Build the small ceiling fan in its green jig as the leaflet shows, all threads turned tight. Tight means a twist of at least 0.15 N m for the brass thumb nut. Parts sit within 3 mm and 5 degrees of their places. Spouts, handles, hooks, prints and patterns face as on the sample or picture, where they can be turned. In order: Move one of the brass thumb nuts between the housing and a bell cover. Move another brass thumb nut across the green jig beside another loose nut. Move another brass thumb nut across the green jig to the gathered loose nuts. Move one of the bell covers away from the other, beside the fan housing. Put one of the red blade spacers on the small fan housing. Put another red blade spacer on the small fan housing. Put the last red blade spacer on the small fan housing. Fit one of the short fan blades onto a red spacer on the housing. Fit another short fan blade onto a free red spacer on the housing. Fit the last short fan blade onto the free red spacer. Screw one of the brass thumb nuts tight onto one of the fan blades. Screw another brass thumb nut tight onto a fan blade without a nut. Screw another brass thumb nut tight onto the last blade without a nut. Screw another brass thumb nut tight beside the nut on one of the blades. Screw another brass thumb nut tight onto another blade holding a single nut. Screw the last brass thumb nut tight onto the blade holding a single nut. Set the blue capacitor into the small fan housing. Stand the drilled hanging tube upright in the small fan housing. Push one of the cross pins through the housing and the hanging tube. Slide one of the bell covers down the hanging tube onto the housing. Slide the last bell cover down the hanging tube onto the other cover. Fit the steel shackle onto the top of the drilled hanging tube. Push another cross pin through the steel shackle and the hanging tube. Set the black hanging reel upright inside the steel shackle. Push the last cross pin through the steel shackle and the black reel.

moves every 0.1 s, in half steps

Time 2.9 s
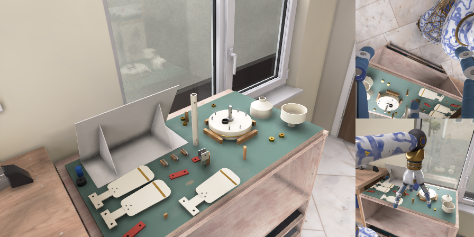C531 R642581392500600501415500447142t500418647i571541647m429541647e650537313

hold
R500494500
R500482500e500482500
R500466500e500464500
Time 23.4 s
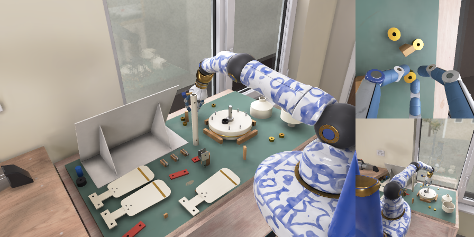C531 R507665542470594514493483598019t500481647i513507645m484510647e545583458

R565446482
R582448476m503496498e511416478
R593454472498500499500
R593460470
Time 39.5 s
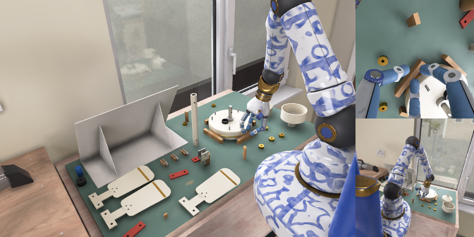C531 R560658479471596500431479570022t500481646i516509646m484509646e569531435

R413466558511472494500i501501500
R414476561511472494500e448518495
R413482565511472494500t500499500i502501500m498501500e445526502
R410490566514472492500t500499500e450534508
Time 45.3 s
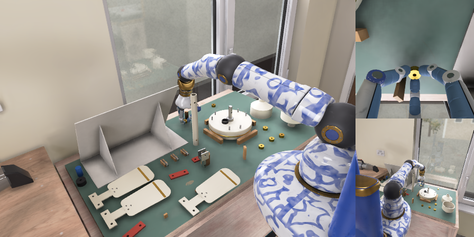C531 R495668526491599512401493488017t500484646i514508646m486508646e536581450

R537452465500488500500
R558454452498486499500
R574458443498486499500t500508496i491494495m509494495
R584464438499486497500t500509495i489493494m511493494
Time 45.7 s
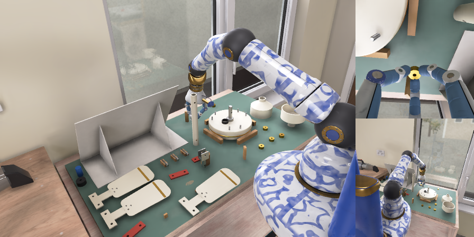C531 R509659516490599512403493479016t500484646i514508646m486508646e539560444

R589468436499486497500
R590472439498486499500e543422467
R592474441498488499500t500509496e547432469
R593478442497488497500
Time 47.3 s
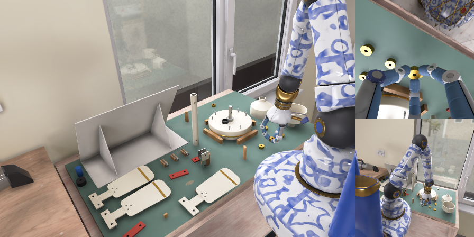C531 R584665471488599506418494444017t500483646i514508646m486508646e589527436

R535536482500490500500i493495496e556520528
R517532489t500507497e539520526
R506526496
R500516500
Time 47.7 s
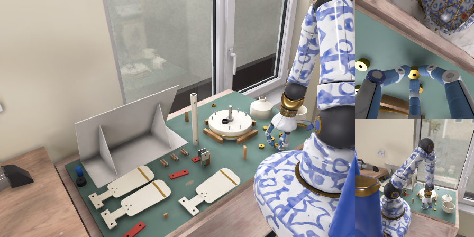C531 R587671469488599506419494441017t500483646i514508646m486508646e598531441

hold
hold
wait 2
R501500503
R501504503
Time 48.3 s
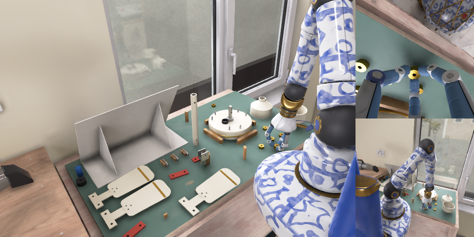C531 R587671469488599506419494441017t500483646i514508646m486508646e598532442

R500508500
R500510500
R500510500
R500508500
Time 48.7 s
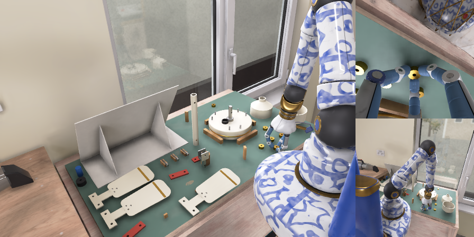C531 R587674469488599506419494441017t500483646i514508646m486508646e599533444

R500500500
Rt500507497i492494496m509495496
Rt500508496
hold
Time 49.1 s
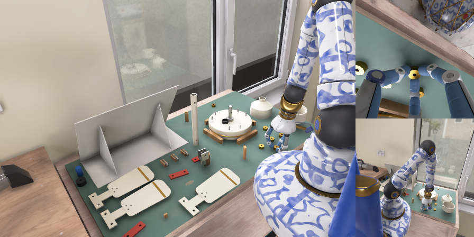C531 R587674469488599506419494441016t500484646i514508646m486508646e599533444

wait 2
Rt500507497i492494496m508494496
Rt500503499i496497498m504497498
Rt500499500i500501500m500501500
Ri501501500m499501500
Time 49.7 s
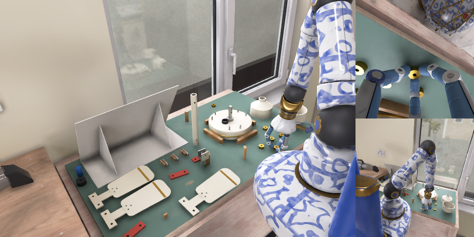C531 R587674469488599506419494441019t500482646i515509646m485509646e599533444

Rt500498500i502501500m499501500
Rt500498500i502501500m498501500
Rt500497500i502501500
Ri502501500
Rt500498500
Ri501500500
hold
Rt500499500
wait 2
R501488498t500501500
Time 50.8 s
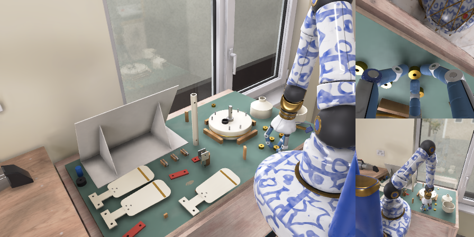C531 R587674469488599506419494441024t500479646i517510646m483510646e599533444

R500472500
R500458511t500500501m498501500
R501448530503500499500i501501501
R503448557t500499501e480480473
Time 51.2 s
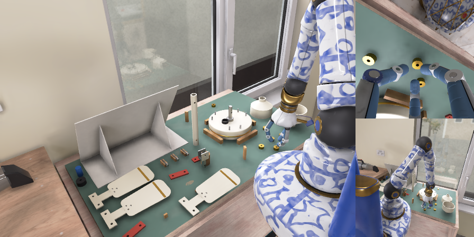C531 R587665472488599507419495441025t500479646i518510646m482511646e595528437

R505452581503500499500t500499500e485492490
R505458597503500499500t500498500i502501500m498501500e484504507
R503460602504500500500t500499500i501500500m499500500e485510516
R505462603t500496500i503502500m497501500
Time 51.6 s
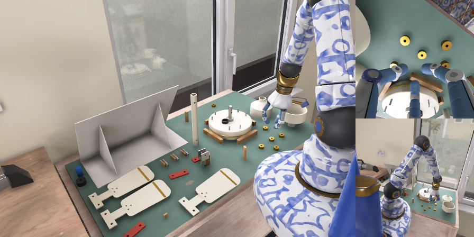C531 R588656491489599509419496441029t500478646i519511647m481512647e592528438

R505466603504502500500t500499500i501501500m499500500
R505468603t500495500i504503500m496502500
R506468605504500500500t500499500i501501500m499500500
R504470605504500500500t500495500i505503500m495503500
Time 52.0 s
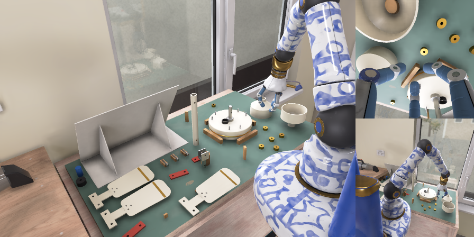C531 R590648513489599511419497441035t500474647i522513647m478513647e591534445

R504474600504500500500t500499500i501500500m499501500
R504478594504500500500t500495500i505503500m495503500
R506484584505500498500t500499500i501500500m499500500
R505494571t500496500i504502500m497502500
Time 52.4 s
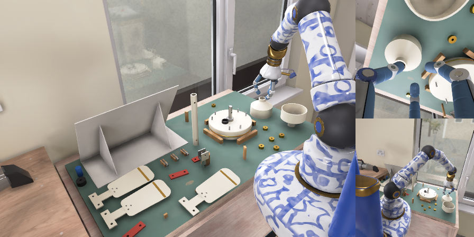C531 R590644531490599512419499441042t500471647i525514647m475514647e591543454

R502508555504502500500t500498500
R501518535
R501524513504500501500m499501500
R499518502
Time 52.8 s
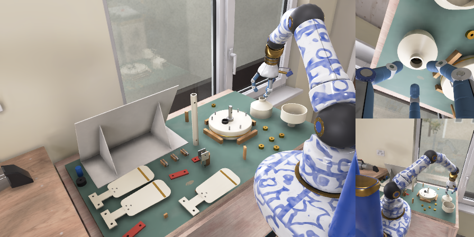C531 R591647541490598514419500442047t500468647i528516647m473516647e591550459

hold
R500502500
R500500500
hold
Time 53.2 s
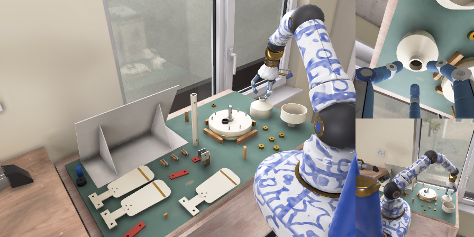C531 R591648541490598515419500442048t500468647i528516647m473516647e591550459

R500506500501500498500
R501516498
R501524498
R500528500
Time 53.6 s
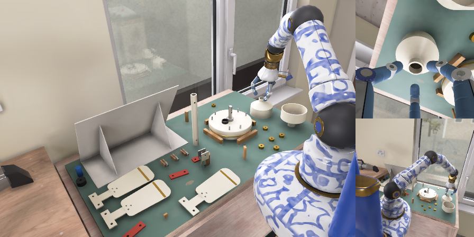C531 R591651541491598515419501442048t500468647i528516647m473516647e591551460

R500526500
R500520500
R500512500
hold
